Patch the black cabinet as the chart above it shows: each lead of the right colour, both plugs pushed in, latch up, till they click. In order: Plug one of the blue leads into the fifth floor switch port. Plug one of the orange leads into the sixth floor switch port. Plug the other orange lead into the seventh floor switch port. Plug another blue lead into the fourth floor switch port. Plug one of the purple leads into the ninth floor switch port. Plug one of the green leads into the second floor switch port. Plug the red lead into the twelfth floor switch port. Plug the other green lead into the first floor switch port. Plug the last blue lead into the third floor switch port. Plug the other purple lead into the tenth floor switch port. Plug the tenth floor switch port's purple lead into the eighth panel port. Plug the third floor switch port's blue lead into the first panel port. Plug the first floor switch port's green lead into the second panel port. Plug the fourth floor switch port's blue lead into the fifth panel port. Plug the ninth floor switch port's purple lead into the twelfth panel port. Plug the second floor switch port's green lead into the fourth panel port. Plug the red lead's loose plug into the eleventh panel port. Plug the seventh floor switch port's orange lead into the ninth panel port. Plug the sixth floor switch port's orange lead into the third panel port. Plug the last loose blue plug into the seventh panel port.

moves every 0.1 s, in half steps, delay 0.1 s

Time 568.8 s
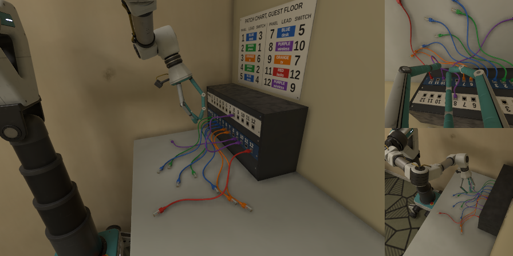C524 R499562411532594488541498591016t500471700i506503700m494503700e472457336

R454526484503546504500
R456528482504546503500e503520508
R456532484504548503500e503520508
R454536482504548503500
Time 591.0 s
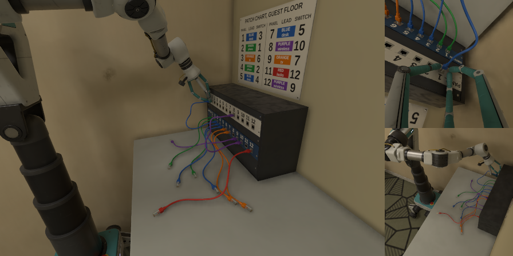C524 R515562483545586525467491594017t500471699i506503700m494506699e464466381

R496498501498498500500t500500501i496499500m500497500
R490500497494494503500t500504501i496498500m504497500
R483502494487488506500
R477502489481486510500t500505500
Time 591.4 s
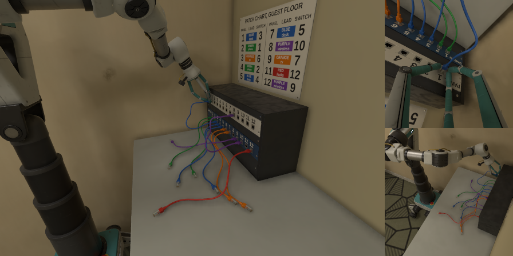C524 R514563482543587523464493593013t500473700i505502701m495503701e464466381

R475502489479484509500t500506500
R481500491t500506500i497500499
R489500494492494503500t500506500
R494498497t500506500
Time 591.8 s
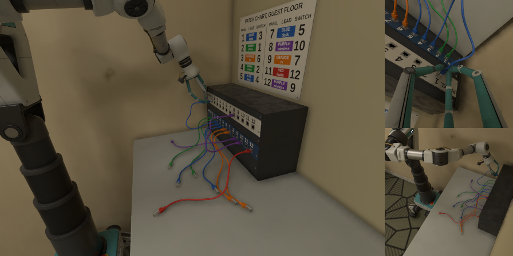C524 R511563480538591518458500591008t500480700i505501701m495502701e463465383

Rt500506500
Rt500502500i493498499m506497499
R498498502t500511496i484492493m516491493
Rt500522491i471484485m528484485
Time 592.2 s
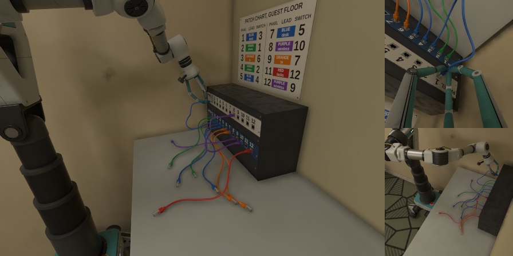C524 R511563480538591517458500591004t500485700i504501701m496501701e463465383

R498498500t500521492i472485485
R498498500i473486486
Rt500523490i468484482m531483482
R500498502t500527488i464481478m536481478
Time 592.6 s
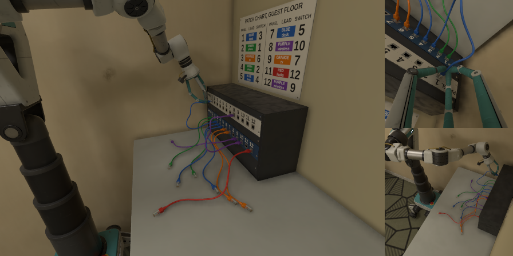C524 R511563480538591517458500591001t500486699i504500700m497501700e463465383

Rt500531486i459479474m540478474
R502498502t500535484i455477470m544476470
R504498503t500538482i452474466m548474466
R508496503t500540480i450473464m549472464
R513496506
